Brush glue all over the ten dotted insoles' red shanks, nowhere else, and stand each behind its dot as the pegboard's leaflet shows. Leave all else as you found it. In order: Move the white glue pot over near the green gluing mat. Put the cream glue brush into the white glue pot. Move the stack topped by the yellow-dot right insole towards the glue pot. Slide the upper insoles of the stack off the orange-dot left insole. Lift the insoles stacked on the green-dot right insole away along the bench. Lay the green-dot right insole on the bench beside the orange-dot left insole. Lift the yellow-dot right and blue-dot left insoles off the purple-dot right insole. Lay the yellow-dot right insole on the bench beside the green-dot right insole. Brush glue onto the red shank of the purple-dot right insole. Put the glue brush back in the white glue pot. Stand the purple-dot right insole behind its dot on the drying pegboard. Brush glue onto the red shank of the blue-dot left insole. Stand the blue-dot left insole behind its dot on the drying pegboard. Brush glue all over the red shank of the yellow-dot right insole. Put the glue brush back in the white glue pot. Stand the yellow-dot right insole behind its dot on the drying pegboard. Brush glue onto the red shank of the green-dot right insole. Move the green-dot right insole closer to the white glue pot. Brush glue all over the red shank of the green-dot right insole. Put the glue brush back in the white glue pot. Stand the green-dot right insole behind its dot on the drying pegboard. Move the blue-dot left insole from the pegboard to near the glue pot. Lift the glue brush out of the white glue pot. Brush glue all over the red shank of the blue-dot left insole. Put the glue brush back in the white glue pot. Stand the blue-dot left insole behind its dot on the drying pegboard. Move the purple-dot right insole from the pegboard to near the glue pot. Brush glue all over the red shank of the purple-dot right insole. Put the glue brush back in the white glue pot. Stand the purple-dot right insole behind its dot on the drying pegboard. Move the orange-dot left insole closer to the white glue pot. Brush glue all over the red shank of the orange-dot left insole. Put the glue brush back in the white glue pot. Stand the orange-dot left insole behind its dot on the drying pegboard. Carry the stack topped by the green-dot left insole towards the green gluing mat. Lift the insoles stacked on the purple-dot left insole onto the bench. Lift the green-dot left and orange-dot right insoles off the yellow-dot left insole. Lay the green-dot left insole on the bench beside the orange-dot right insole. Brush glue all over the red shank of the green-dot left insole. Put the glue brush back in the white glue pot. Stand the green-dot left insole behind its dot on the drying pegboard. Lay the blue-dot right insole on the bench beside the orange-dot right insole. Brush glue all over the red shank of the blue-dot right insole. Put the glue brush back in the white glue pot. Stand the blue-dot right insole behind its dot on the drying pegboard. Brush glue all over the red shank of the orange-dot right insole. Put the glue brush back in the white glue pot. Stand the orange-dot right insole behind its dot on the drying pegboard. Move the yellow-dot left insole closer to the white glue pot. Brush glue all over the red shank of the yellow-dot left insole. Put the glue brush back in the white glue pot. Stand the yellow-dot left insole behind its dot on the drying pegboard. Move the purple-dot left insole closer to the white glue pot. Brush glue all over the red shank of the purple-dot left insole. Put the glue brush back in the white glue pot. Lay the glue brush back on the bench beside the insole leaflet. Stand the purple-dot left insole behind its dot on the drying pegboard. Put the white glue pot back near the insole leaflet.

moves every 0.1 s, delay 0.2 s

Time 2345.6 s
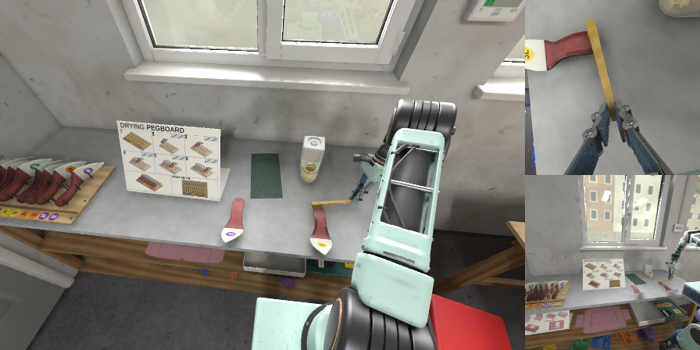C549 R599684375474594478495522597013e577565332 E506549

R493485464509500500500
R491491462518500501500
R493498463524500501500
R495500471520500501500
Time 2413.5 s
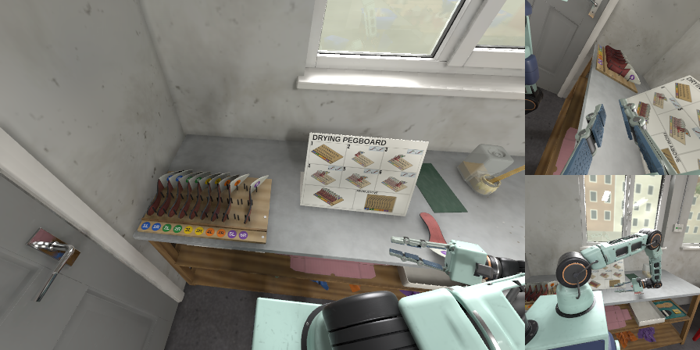C549 R608663317411527538504424564028e628568270 E506549

B500474500
B501471500
B501468500
B501467500
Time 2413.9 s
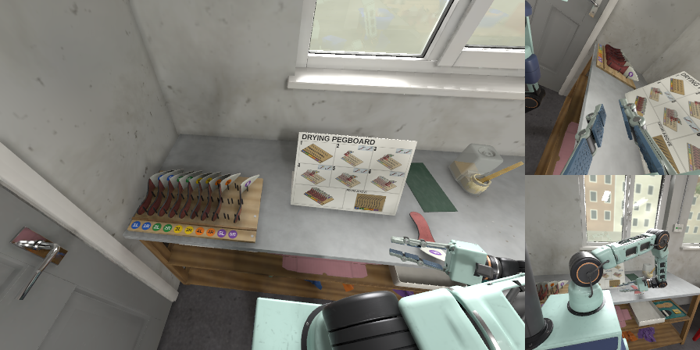C549 R608663317411527538504424564028e627568270 E506549

B501465500
B501464500
B500463500
B500462500
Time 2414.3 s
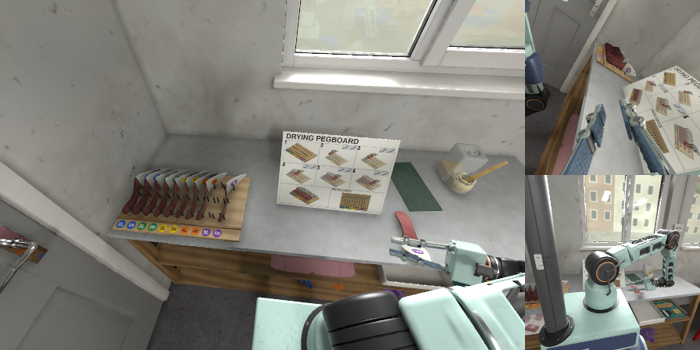C549 R608663317411527538504424564028e626568270 E506549

B501462500
B501463500
B501464500
B501465500
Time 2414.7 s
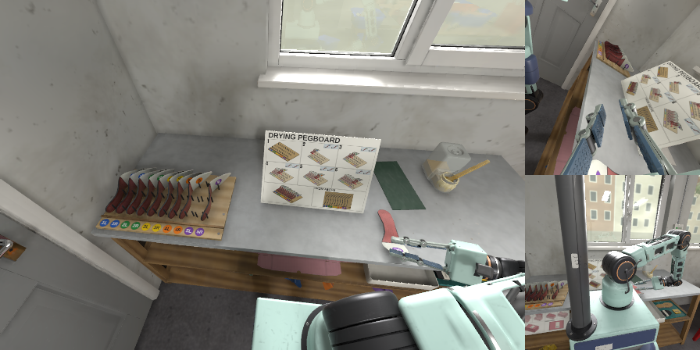C549 R608663317411527538504424564028e626569270 E506549

B501467500
B501469500
B501472500
B500475500
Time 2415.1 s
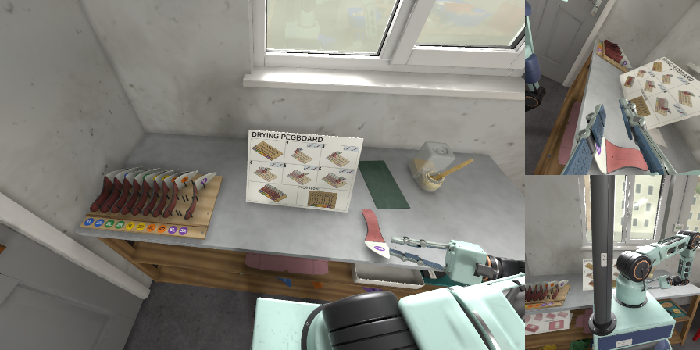C549 R608663317411527538504424564028e626569270 E506549

B500478500
B500481500
B501485500
B501488500
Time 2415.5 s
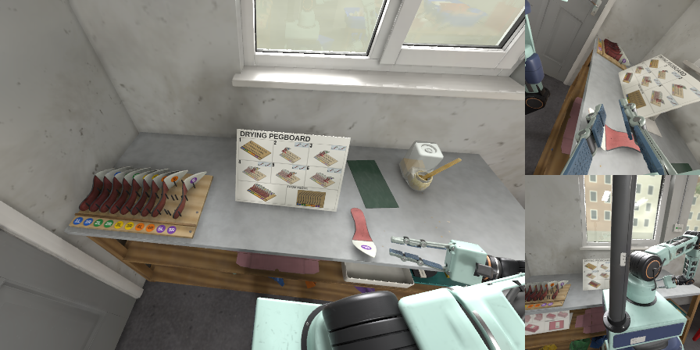C549 R608663317411527538504424564028e627569270 E506549

B500492500
hold
hold
hold
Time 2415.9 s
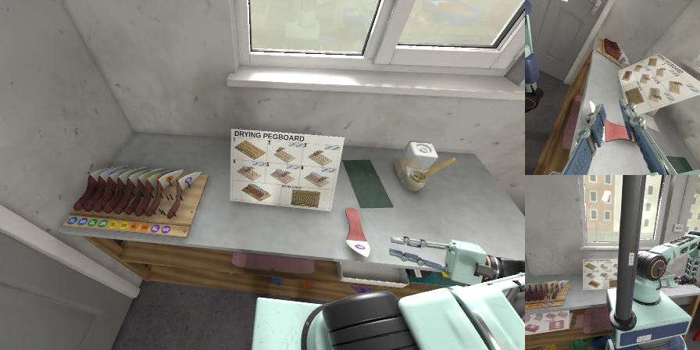C549 R608663317411527538504424564028e628569270 E506549

hold
hold
R500506500
R501515500
R502526500
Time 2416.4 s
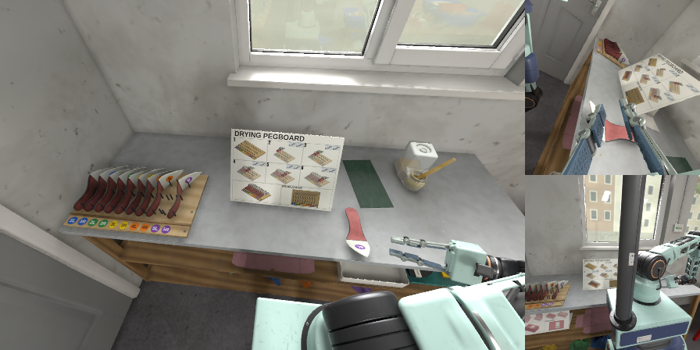C549 R608663317411527538504424564028e628569270 E506549

R503532500
R502527500
R501519500
R501510500
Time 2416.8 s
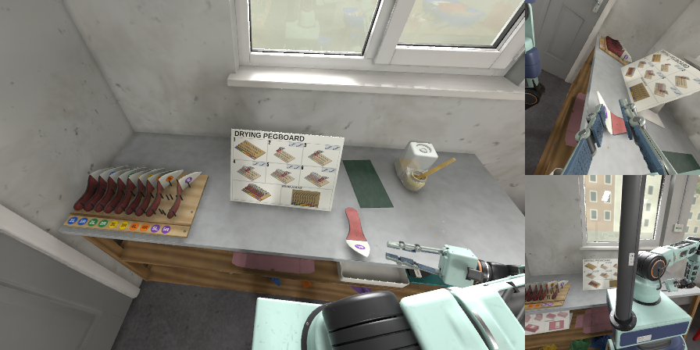C549 R608673317411527537504424564028e630578271 E506549

hold
hold
hold
hold
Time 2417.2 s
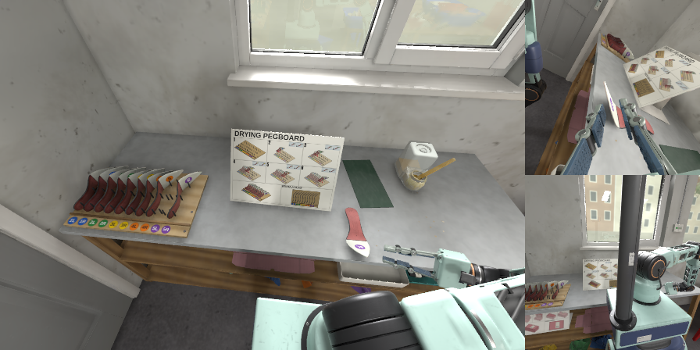C549 R609678317411527537504424564028e631583271 E506549

R495503502500500500497
R490506503500501500497
R484509504500502500500
R481511505
